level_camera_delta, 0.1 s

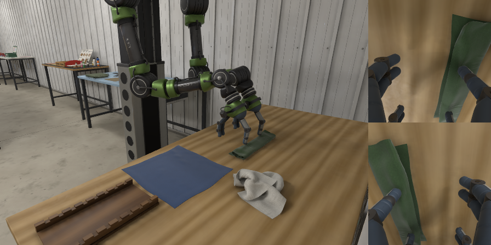R 194 376 868, -2 100 2, -73 -3 69, 95, tips 0 -56 145, 12 55 147, -12 55 147. L 279 377 959, -3 100 2, 73 3 -68, 94, tips 0 56 145, 12 -55 147, -12 -56 147. Base. Camera 1279, 0 34 94, 100 1 0

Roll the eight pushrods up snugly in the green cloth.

R520499481500500500501t500500500i500500500m500500500 L520498481500500500501i500499500m500500500 B500500500
